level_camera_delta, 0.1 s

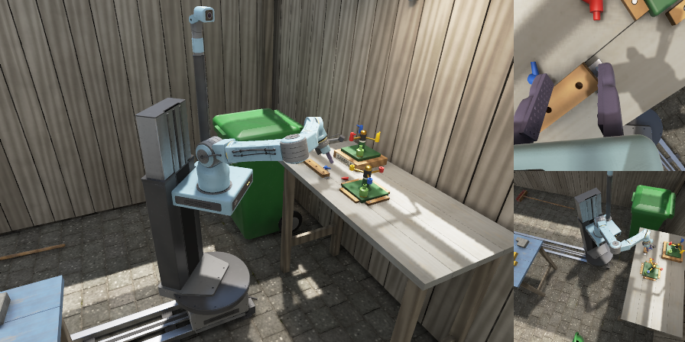R 356 731 1454, 49 86 -11, -6 -10 -99, 46. Base. Camera 832, 0 48 88, 100 0 0

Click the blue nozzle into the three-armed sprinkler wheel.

R494516530504484505500 B500500500
